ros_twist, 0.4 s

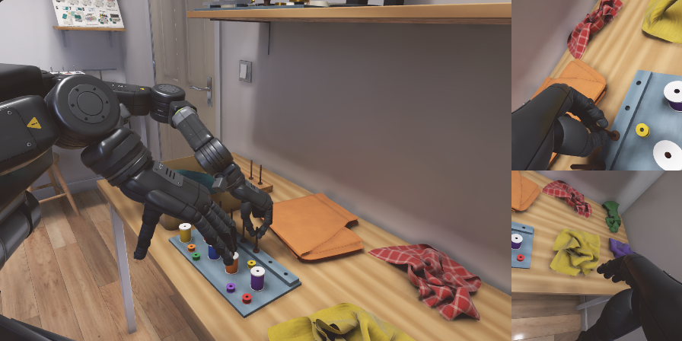R 421 -328 270, 0 0 -100, 100 0 0, 96, tips 15 -12 123, 21 106 124, 4 106 125, -13 107 122, -28 104 102. L 574 4 79, 0 0 -100, -100 9 0, 0, tips 15 -40 124, 24 -55 125, 6 -51 125, -10 -41 66, -21 -39 60. Base. Camera 456 -741 559, 14 91 -38, 99 -14 3

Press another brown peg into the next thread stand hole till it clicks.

right_twist: {linear: {x: 0.000, y: 0.000, z: 0.000}, angular: {x: 0.00, y: 0.00, z: 0.00}}
right_gripper: {position: 0.096}
right_thumb: {thumb_x: 0.000, thumb_y: 0.000, thumb_z: 0.000}
right_index: {index_x: 0.000, index_y: 0.000, index_z: 0.000}
right_middle: {middle_x: 0.000, middle_y: 0.000, middle_z: 0.000}
right_ring: {ring_x: 0.000, ring_y: 0.000, ring_z: 0.000}
right_little: {little_x: 0.000, little_y: 0.000, little_z: 0.000}
left_twist: {linear: {x: 0.001, y: 0.000, z: 0.050}, angular: {x: 0.00, y: 0.00, z: 0.00}}
left_gripper: {position: 0.000}
left_thumb: {thumb_x: 0.000, thumb_y: 0.000, thumb_z: 0.000}
left_index: {index_x: -0.002, index_y: -0.003, index_z: 0.001}
left_middle: {middle_x: 0.000, middle_y: 0.000, middle_z: 0.000}
left_ring: {ring_x: 0.000, ring_y: 0.000, ring_z: -0.003}
left_little: {little_x: 0.000, little_y: 0.000, little_z: 0.000}
cmd_vel: {linear: {x: 0.000, y: 0.000}, angular: {z: 0.000}}
